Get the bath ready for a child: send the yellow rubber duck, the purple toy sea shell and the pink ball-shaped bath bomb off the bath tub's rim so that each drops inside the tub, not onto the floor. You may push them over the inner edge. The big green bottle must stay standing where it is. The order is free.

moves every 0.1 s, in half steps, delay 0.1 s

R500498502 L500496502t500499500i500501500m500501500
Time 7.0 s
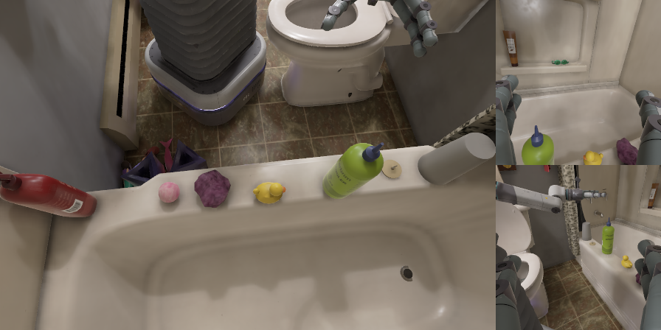C568 R421576409594513469469503405126t500425646i512574647m488574647e372572523 L548574336476507403403496524126t500575645i512426647m488426647e544542481

L494508500502498500500t500494500i500506500m500506500
L484528495508496501500t500488500i500512500m500512500
L470550492516494501500t500489500i500512500m500512500
L461570488524490502500t500491500i500511500m500511500
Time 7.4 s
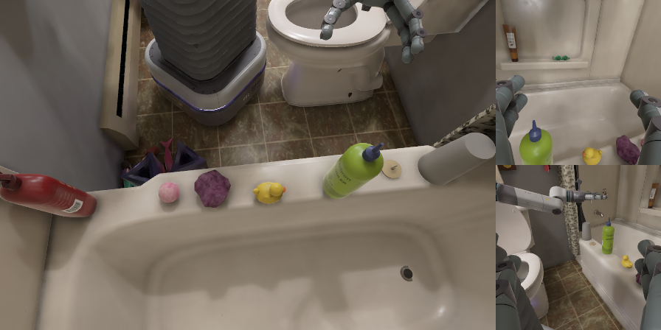C568 R421576409594513469469503405126t500425646i512574647m488574647e372572523 L545581334478513403402494521110t500564646i512437647m488437647e543544480

L457578485530488502500t500493500i500511500m500511500
L459578485532486502500t500494500i500511500m500511500
L461574486534484502500t500494500i500511500m500511500
L463568488534484502500t500494500i500511500m500511500
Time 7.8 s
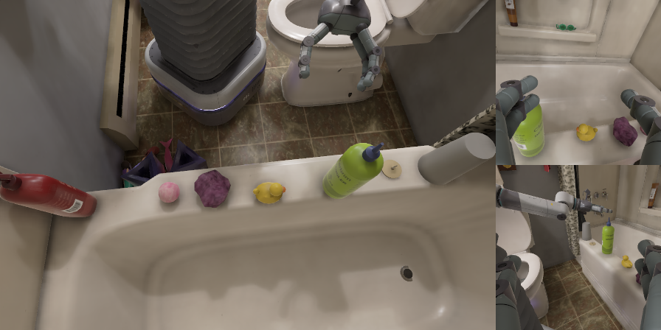C568 R421576409594513469469503405126t500425646i512574647m488574647e372572523 L537598331488534407401489509089t500556646i512450647m488450647e540550476

L465564488536486502500t500493500i500511500m500511500
L467562488536486504500t500492500i500512500m500512500e511516457
L467562488534486504500t500491500i500512500m500512500e509518450
L467564488534484502500t500491500i500512500m500512500e503522446
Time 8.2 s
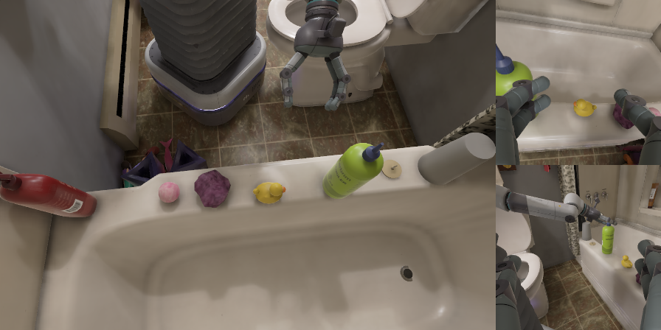C568 R421576409594513469469503405126t500425646i512574647m488574647e372572523 L529613328496557418401485495066t500547646i512464647m488464647e540554467

L467562488534484502500t500491500i500512500m500512500e500524440
L467564486536486502500t500491500i500507500m500507500e494528434
L465568486536486502500t500489500i500506500m500506500e486530429
L461572486534486502500t500488500i500504500m500504500e477532424
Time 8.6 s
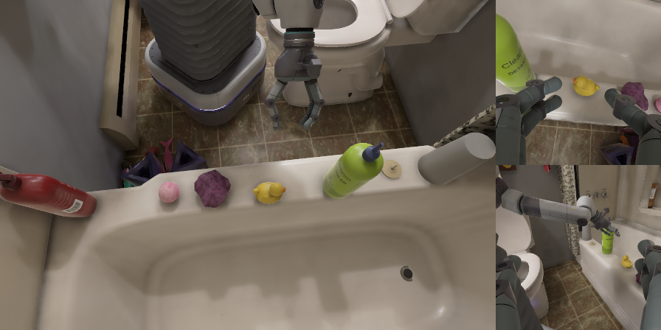C568 R421576409594513469469503405126t500425646i512574647m488574647e372572523 L522629325503576435403487480044t500536646i512475647m488475647e538560454

L461574484532486502500t500488500e467532424
L459580481532486504500t500491498i500508498m500508498e457530419
L463572486526488504500t500497500i500501500m500501500e456526429
L469556488518492501500t500498500e463518446
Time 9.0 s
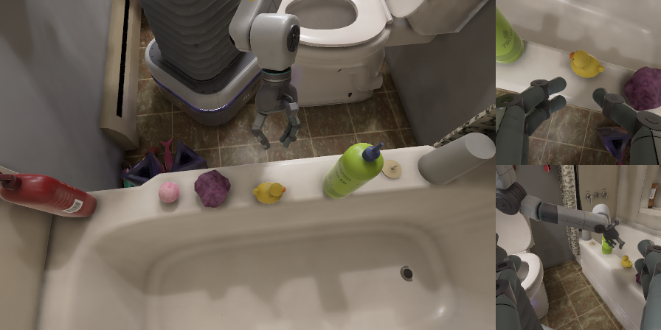C568 R421576408594513469469503405126t500425646i512574647m488574647e372572523 L514646322507588453406491468027t500524645i512481646m488481646e530566438

L482534495510496501500
L492510499
L498500502i500499500m500499500
L500496502500500500500
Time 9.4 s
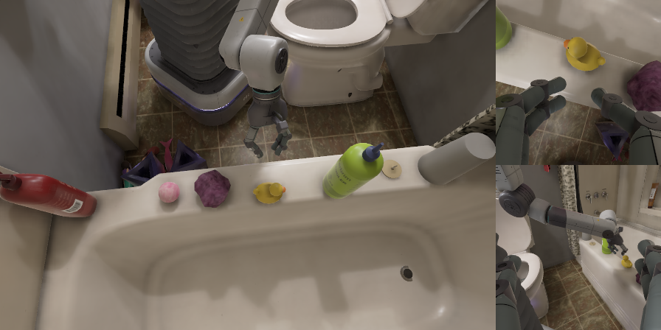C568 R421576409594513469469503405126t500425646i512574647m488574647e373572523 L511651321507590458406492466028t500523646i512478647m488478647e527568434

hold
hold
R500502502 L500502502e480514505
R500516502e484516499 L502516504e445538515
R498534502e474530500 L502534506e423560517
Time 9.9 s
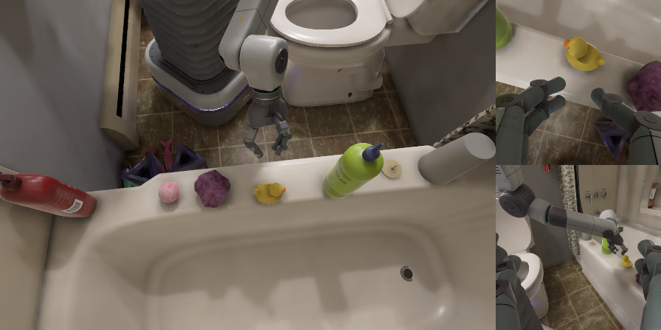C568 R421577409594513469469503405126t500425646i512574647m488574647e371573523 L512652321507590458406492466028t500523646i512478647m488478647e522571435

R496548502500500498500e474540500 L500546504502500498500e417566511
R500552502e478542501 L500550502e422564503
R502548502e480544501 L500548502e432558502
R500540502e482544499 L500540502e446554503
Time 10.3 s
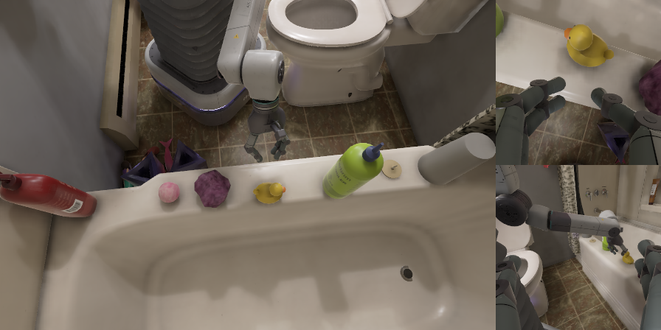C568 R421588408595512470469504405126t500425646i512574647m488574647e366582523 L512663322508591459406493466028t500523646i512478647m488478647e506585437

R502536504e482544499 L500534500e450552501
R502534504e480544499 L500534500e446552497
R500532502e478544499 L498532498498500500500e440552496
R498520502e476542497 L498520498e440550496
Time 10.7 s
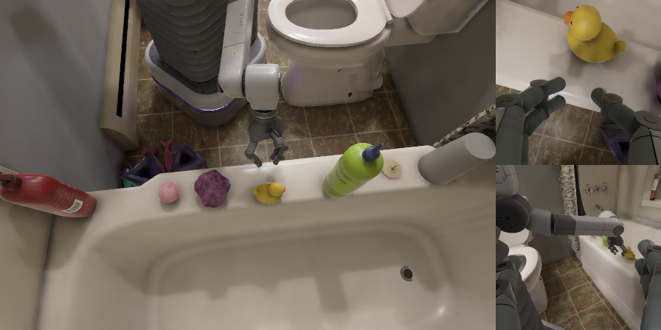C568 R421597409594512469469504405126t500425646i512574647m488574647e362592523 L512672322508591459406493466028t500523646i512478647m488478647e494596437

R500504502498500502500e478522497 L498502498e448528493
Le468508494
hold
hold
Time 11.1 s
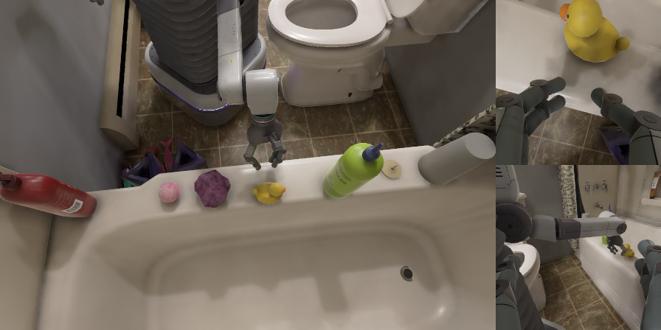C568 R421598409594513469469502405126t500425646i512574647m488574647e359594523 L511673321508590458406492467028t500523646i512478647m488478647e487600436

L500500502
R498500500 L500502498
L503510486
L508520472
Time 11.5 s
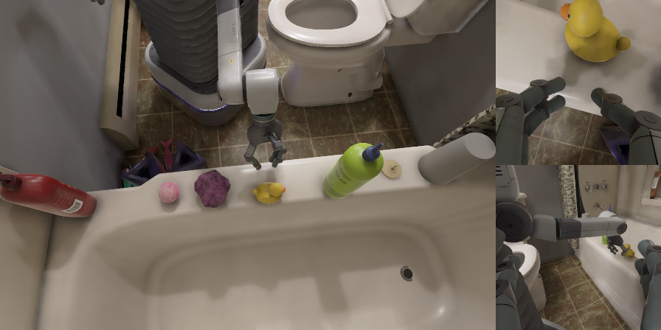C568 R421599409594513469469502405126t500425646i512574647m488574647e359594523 L511674320508591458406493466028t500523646i512478647m488478647e487600435

L509518458
L507510448
L507502444
L507498444
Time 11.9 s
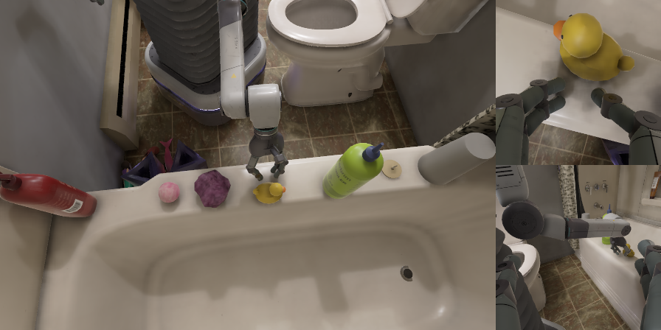C568 R421599408594513469469502405126t500425646i512574647m488574647e359594523 L513678311508591458406493466028t500523646i512478647m488478647e489600423

L505496448
L505496448
L505496452
L504496460
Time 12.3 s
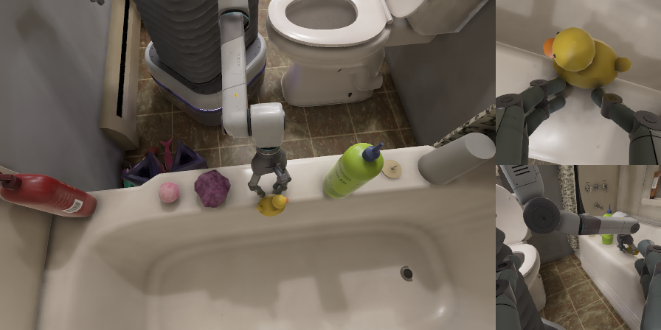C568 R421599408594513469469502405126t500425646i512574647m488574647e359594523 L514678299508591458406493466029t500523646i512478647m488478647e490598412

L503496476
hold
hold
hold
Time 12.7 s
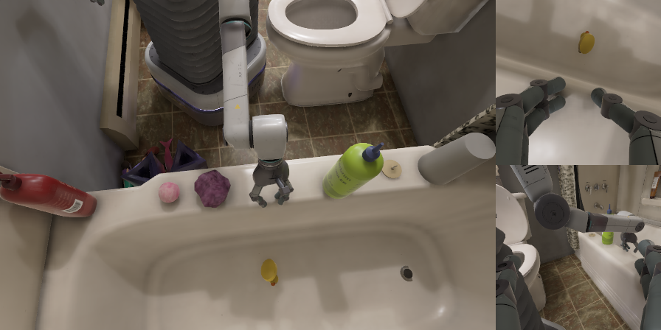C568 R421599408594513469469502405126t500425646i512574647m488574647e360594523 L515678295508591458406493466029t500523646i512478647m488478647e491597408

hold
hold
L500496502
L500494504
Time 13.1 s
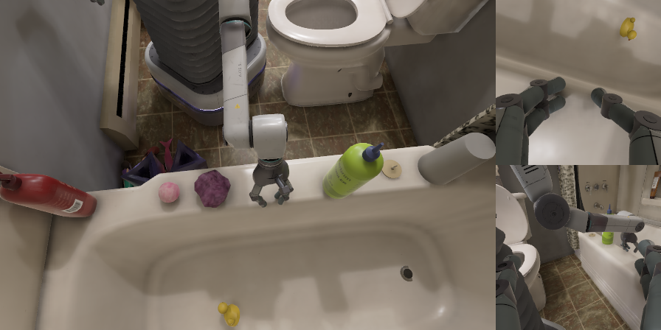C568 R421599409594513469469502405126t500425646i512574647m488574647e360594523 L515678295508591458406493466029t500523646i512478647m488478647e490597408

hold
hold
hold
hold
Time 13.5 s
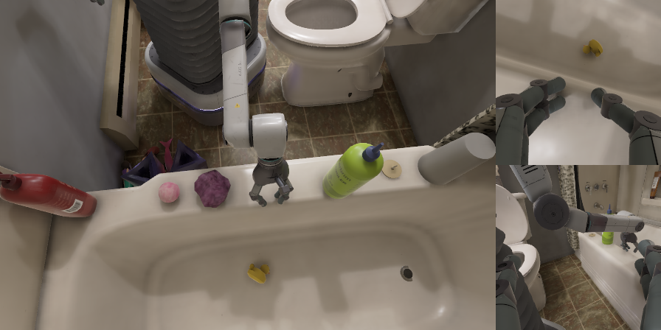C568 R421599409594513469469502405126t500425646i512574647m488574647e360594523 L515677295508591458406493466029t500523646i512478647m488478647e490597409

hold
hold
hold
hold
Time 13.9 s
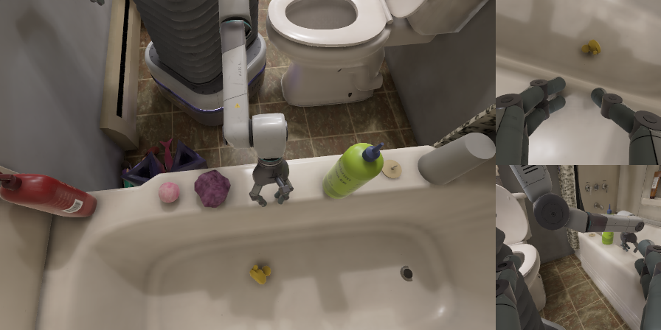C568 R421599408594513469469502405126t500425646i512574647m488574647e360594523 L515677295508591458406493466029t500523646i512478647m488478647e490597409

hold
hold
hold
hold
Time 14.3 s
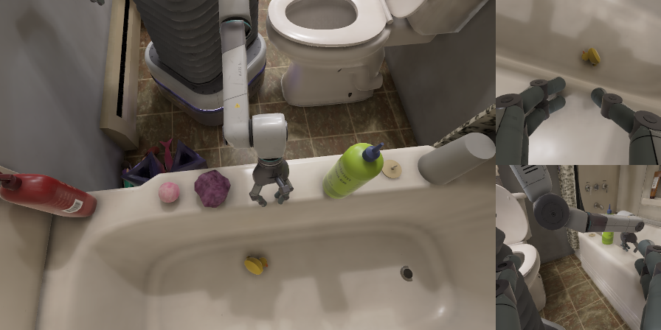C568 R421599408594513469469502405126t500425646i512574647m488574647e360594523 L515677295508591458406493466029t500523646i512478647m488478647e490597409

hold
L491484513500498502500
L482474531
L467472554500500502500
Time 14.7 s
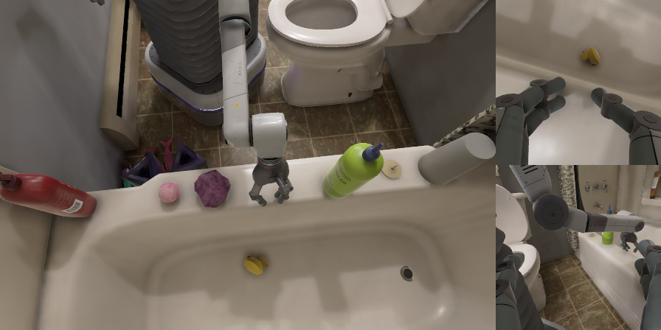C568 R421599408594513469469502405126t500425646i512574647m488574647e360594523 L514676297507591458406492466029t500523646i512478647m488478647e489598412

L454476569500500504500e477510577
L447480577500500506500e475506581
L441484580500500506500e467502582
L437490574500500506500e463498574
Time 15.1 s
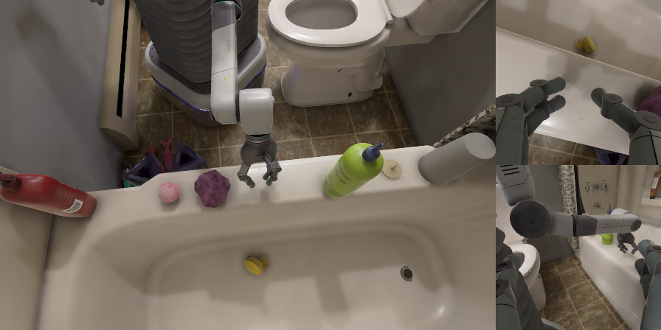C568 R421599409594513469469502405126t500425646i512574647m488574647e360594523 L504671311504591458407489466029t500523646i512478647m488478647e483600430

L433494570500500506500e480496571
L428496566500500506500e510494571
L422498559499500508500e532494562
L417502543499500508500e540494539
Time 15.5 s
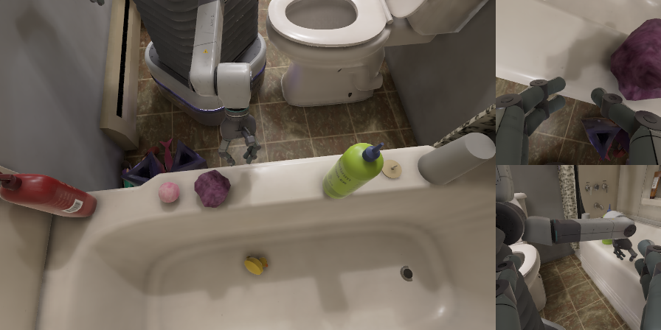C568 R421599409594513469469502405126t500425646i512574647m488574647e360594523 L489671326501591458407485466029t500523646i512478647m488478647e483598445

L416508529500500506500e523498517
L429510510e498500500
L450508497
L472502492500500502500
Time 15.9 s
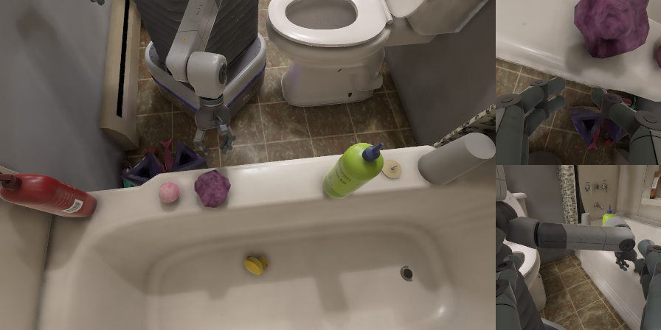C568 R421599409594513469469502405126t500425646i512574647m488574647e360594523 L473672330498591458408482465029t500523646i512478647m488478647e484598447

hold
L502496500
hold
hold
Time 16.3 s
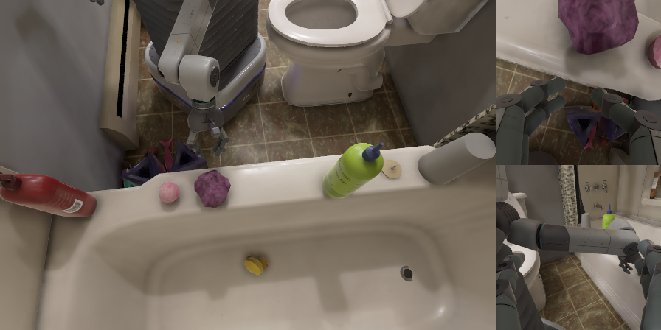C568 R421599409594513469469502405126t500425646i512574647m488574647e360594523 L470673330497591458408481465029t500523646i512478647m488478647e484598446

hold
L505510486
L510522469500502500500
L511520455
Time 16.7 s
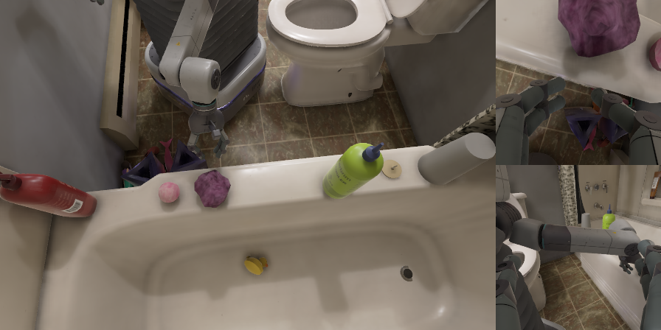C568 R421599409594513469469502405126t500425646i512574647m488574647e360594523 L471675327497591458408481466029t500523646i512478647m488478647e484599443

L511510447
L509500444
L508496442
L507496444
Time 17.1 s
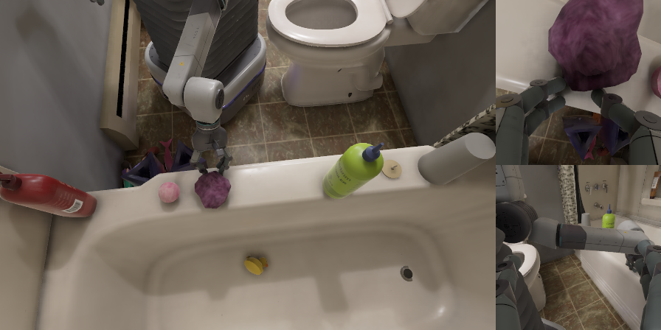C568 R421599409594513469469502405126t500425646i512574647m488574647e360594523 L473677315497591458408481466029t500523646i512478647m488478647e484600431

L507496444
L505496446e506496440
L506496444
L507496446
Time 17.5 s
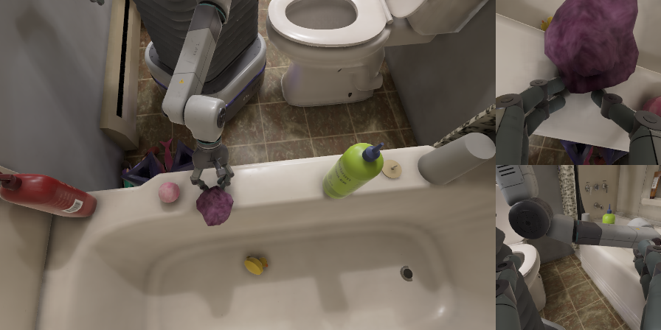C568 R421599409594513469469502405126t500425646i512574647m488574647e360594523 L474677302497591458408481466029t500523646i512478647m488478647e485599418

L507496448
L505496450
L505496458
L503496476
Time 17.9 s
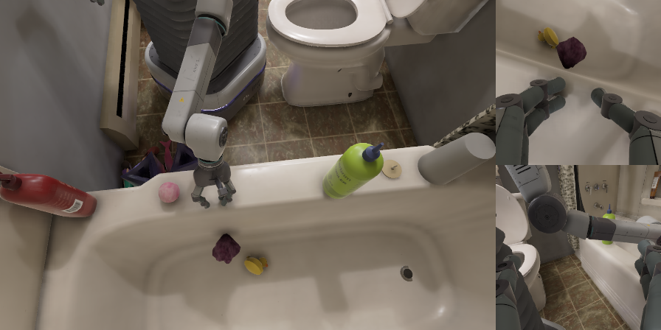C568 R421599408594513469469502405126t500425646i512574647m488574647e360594523 L476677292497591458408481466029t500523646i512478647m488478647e484597407

L501496492
hold
hold
hold
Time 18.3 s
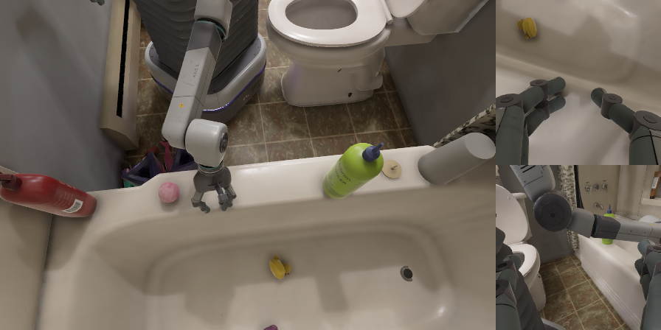C568 R421599409594513469469502405126t500425646i512574647m488574647e360594523 L476677290497591458408481466029t500523646i512478647m488478647e484596406

hold
hold
hold
hold
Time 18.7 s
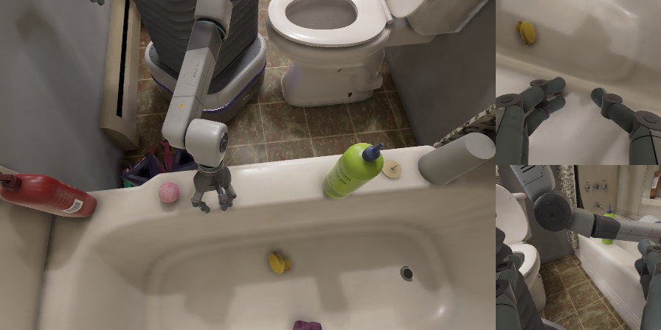C568 R421599409594513469469502405126t500425646i512574647m488574647e360594523 L476677290497591458408481466029t500523646i512478647m488478647e484596406

hold
hold
hold
hold
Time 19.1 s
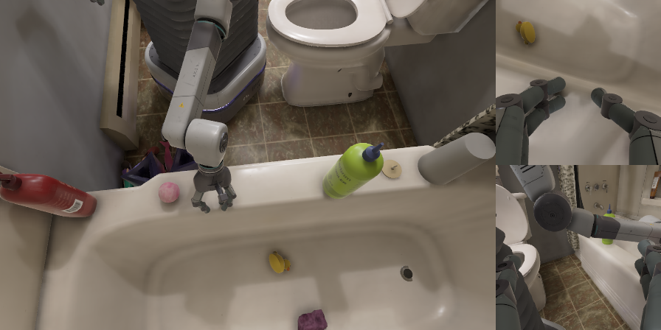C568 R421599409594513469469502405126t500425646i512574647m488574647e360594523 L476677291497591458408481466029t500523646i512478647m488478647e484596406

hold
L495488518
L490478537500500502500
L476474559
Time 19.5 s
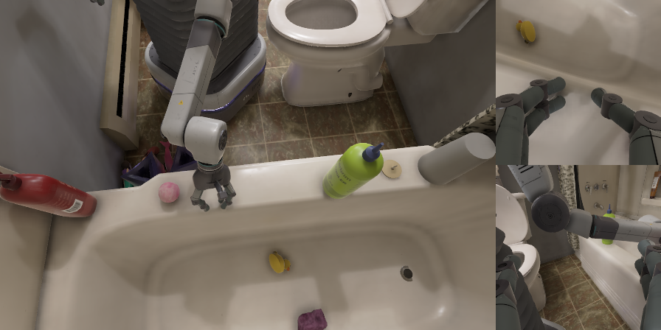C568 R421599408594513469469502405126t500425646i512574647m488574647e360594523 L475675294496591458408481466029t500523646i512478647m488478647e484598411

L462472570500502504500
L447476577502502504500e487510573
L441482574500500504500e484504567
L433488570500500506500
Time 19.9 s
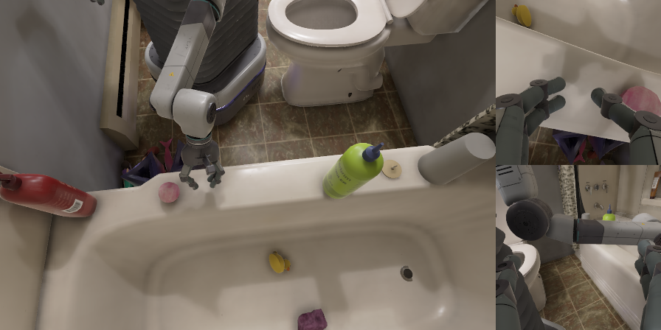C568 R421599409594513469469502405126t500425646i512574647m488574647e360594523 L464671310494591458408478467029t500523646i512478647m488478647e482600426

L428492564500500506500
L425500549500500504500e470496536
L420506537500500504500e491500515
L433508522502500504500e496500500
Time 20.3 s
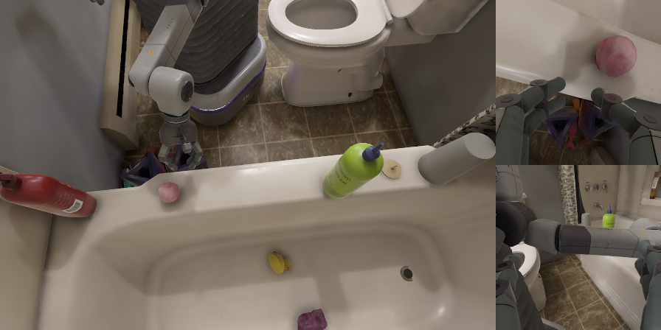C568 R421599409594513469469502405126t500425646i512574647m488574647e360594523 L448671321490590458409475467029t500523646i512478647m488478647e476599435

L453510509e489500491
L474504502500500502500e488498493
L492500501
hold
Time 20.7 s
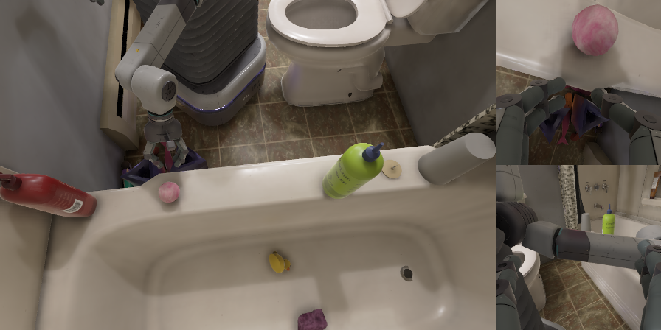C568 R421599409594513469469502405126t500425646i512574647m488574647e360594523 L441673322489590459409474467029t500523646i512478647m488478647e475599435

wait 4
L502496498
hold
hold
hold
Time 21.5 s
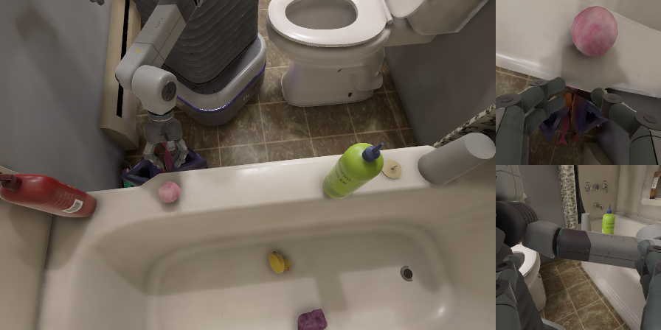C568 R421599409594513469469502405126t500425646i512574647m488574647e360594523 L441673322489590459409474467029t500523646i512478647m488478647e475599434

L501510484
L502520466
L505518450
L506508444
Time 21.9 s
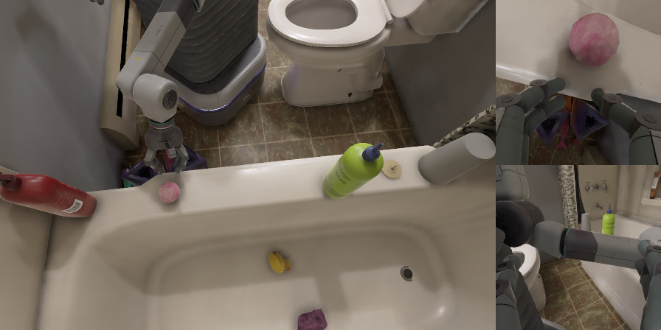C568 R421599409594513469469502405126t500425646i512574647m488574647e360594523 L442676315489590459409474466029t500523646i512478647m488478647e474599427

L506500442498500500500
L506498444
L507496444
L508496442
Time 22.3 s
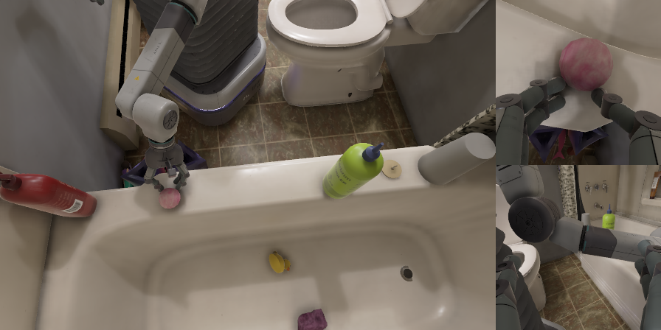C568 R421599409594513469469502405126t500425646i512574647m488574647e360594523 L443677303490590458409474467029t500523646i512477647m488478647e473597415

L508496442
L507496444
L505496450
L505496458
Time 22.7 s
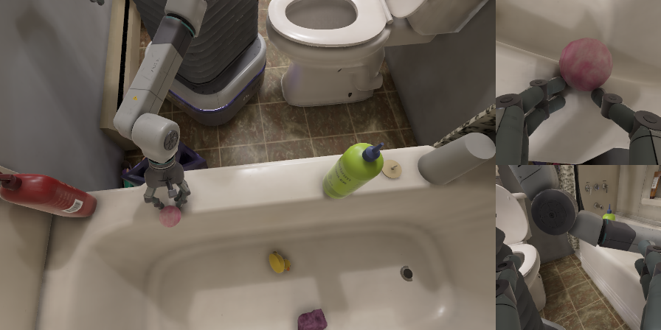C568 R421599409594513469469502405126t500425646i512574647m488574647e360594523 L444677291490590458409474467029t500523646i512477647m488478647e472594403

L504496472
hold
hold
hold
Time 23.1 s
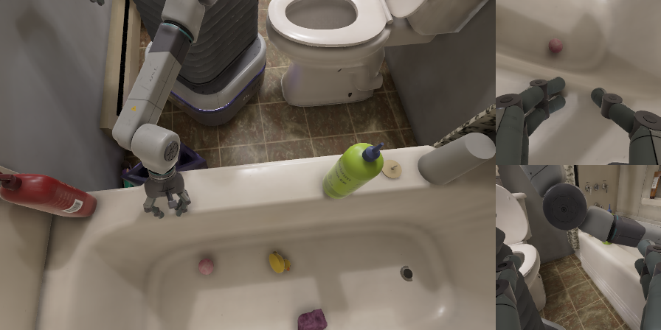C568 R421599409594513469469502405126t500425646i512574647m488574647e360594523 L445677287489590458409474467029t500523646i512477647m488478647e471592399

hold
hold
L500496502
hold
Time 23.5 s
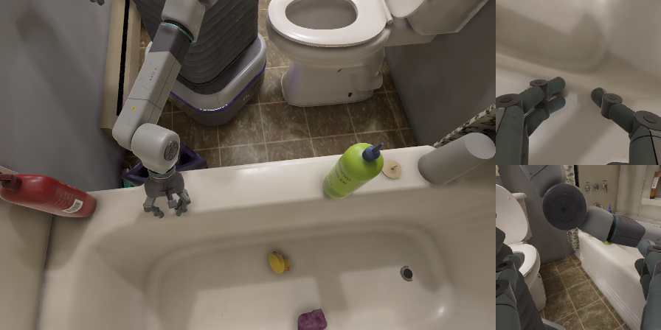C568 R421599409594513469469502405126t500425646i512574647m488574647e360594523 L445677287489590458409474467029t500523646i512477647m488478647e471592399

L498496502
hold
L500496502
hold
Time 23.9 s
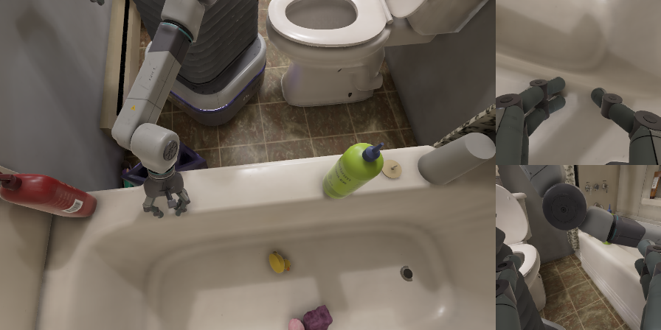C568 R421599409594513469469502405126t500425646i512574647m488574647e360594523 L444677287490590458409474467029t500523646i512477647m488478647e471592399

hold
hold
hold
hold
L499476514t500505500i500495500m500495500e507508514
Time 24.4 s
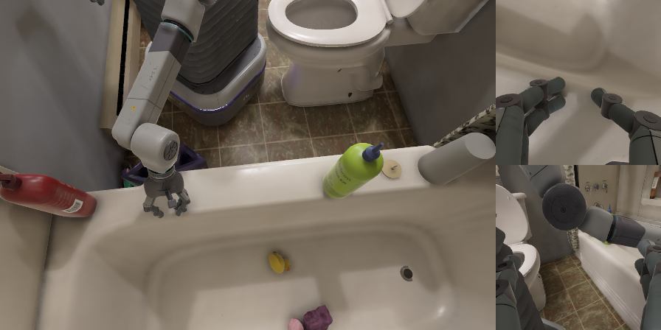C568 R421599409594513469469502405126t500425646i512574647m488574647e360594523 L444677287489590458409474467029t500523646i512477647m488478647e471592399

L496454528t500511500i500490500m500489500e510516537
L495434548t500516500i500485500m500485500e508520559
L494422560t500517500i500483500m500483500e504518570
L494416568t500518500i500482500m500482500e499516574
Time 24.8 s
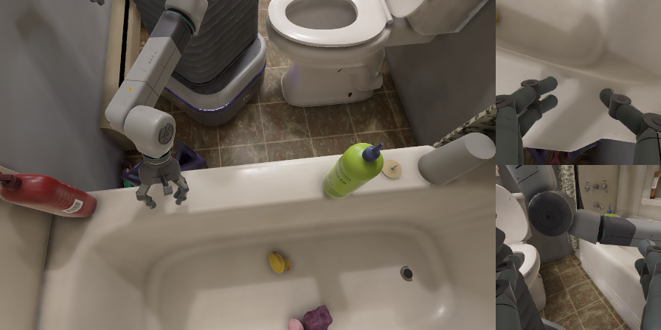C568 R421599409594513469469502405126t500425646i512574647m488574647e360594523 L443664296489590458409474467058t500538646i512463647m488464647e473597412

L492416570t500518500i500481500m500481500e498512570
L491418574t500518499i500481499m500481499e496508568
L493422572t500516500i500481499m500481499e494504564
L494438560t500518500i500484500m500484500e497500548
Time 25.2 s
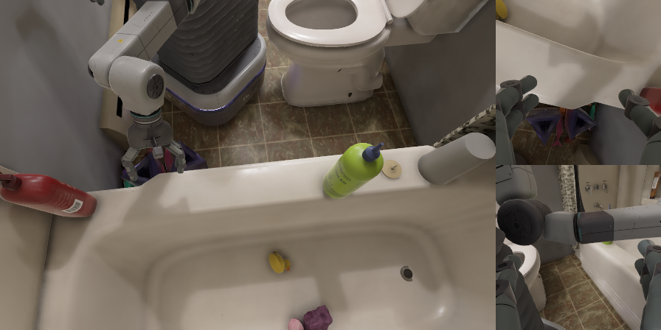C568 R421599409594513469469502405126t500425646i512574647m488574647e360594523 L442647311489590458409474467103t500560646i512440647m488440647e473599428

L495454544i500486500m500486500e510502529
L497476522e511502511
L499492508t500504500e504502500
Le500500496
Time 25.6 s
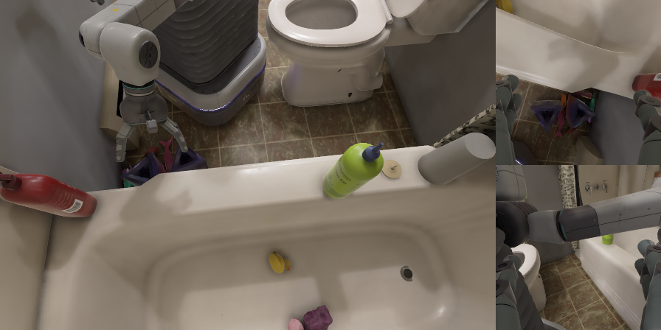C568 R421599409594513469469502405126t500425646i512574647m488574647e360594523 L441642317490590458409474467126t500574646i512426647m488426647e475599432

hold
hold
hold
hold
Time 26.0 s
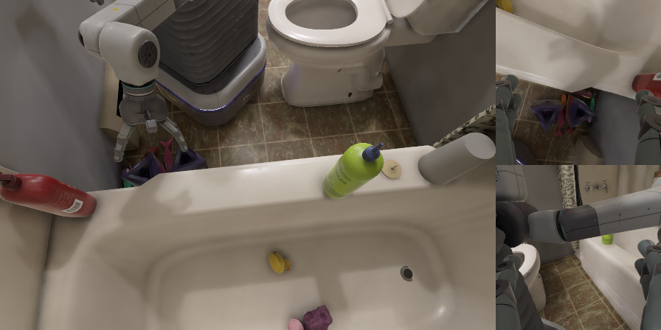C568 R421599409594513469469502405126t500425646i512574647m488574647e360594523 L441642317490590458409474467126t500575646i512426647m488426647e475599432

hold
hold
hold
hold
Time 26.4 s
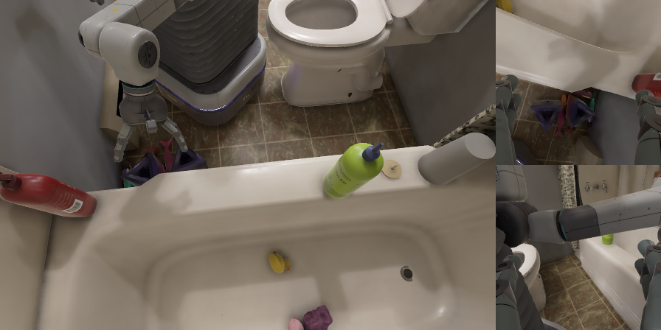C568 R421599409594513469469502405126t500425646i512574647m488574647e360594523 L441642317490590458409474467126t500575646i512426647m488426647e475599432

done
